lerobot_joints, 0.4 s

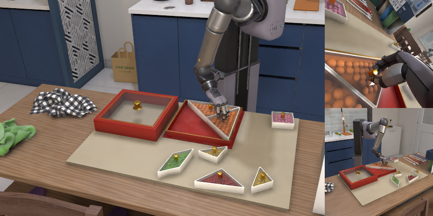R joints 136 48 -59 126 -65 63 9, 227 -420 63, 12 3 -99, 98 -19 12, 12, tips 13 26 105, 20 52 106, 5 48 105, -9 36 47. Torso joints 800. Base. Camera 1122 -1307 852, -71 48 -51, 59 81 -6
{"j1.pos": 136.0, "j2.pos": 47.9, "j3.pos": -59.4, "j4.pos": 126.3, "j5.pos": -65.0, "j6.pos": 63.2, "j7.pos": 8.8, "grip.pos": 14, "thumb_x.pos": 12.9, "thumb_y.pos": 26.1, "thumb_z.pos": 104.6, "index_x.pos": 19.9, "index_y.pos": 52.3, "index_z.pos": 105.7, "middle_x.pos": 5.3, "middle_y.pos": 48.2, "middle_z.pos": 105.4, "ring_x.pos": -8.6, "ring_y.pos": 36.2, "ring_z.pos": 46.7, "t1.pos": 799.5, "forward.pos": 0.0, "left.pos": 0.0, "turn_left.pos": 0.0}

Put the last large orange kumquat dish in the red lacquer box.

{"j1.pos": 140.5, "j2.pos": 40.8, "j3.pos": -59.9, "j4.pos": 124.2, "j5.pos": -56.3, "j6.pos": 57.5, "j7.pos": 20.6, "grip.pos": 54, "thumb_x.pos": 12.9, "thumb_y.pos": 11.7, "thumb_z.pos": 104.7, "index_x.pos": 19.9, "index_y.pos": 67.4, "index_z.pos": 105.7, "middle_x.pos": 5.3, "middle_y.pos": 67.5, "middle_z.pos": 105.4, "ring_x.pos": -8.6, "ring_y.pos": 35.2, "ring_z.pos": 50.7, "t1.pos": 799.6, "forward.pos": 0.0, "left.pos": -0.1, "turn_left.pos": 0.0}
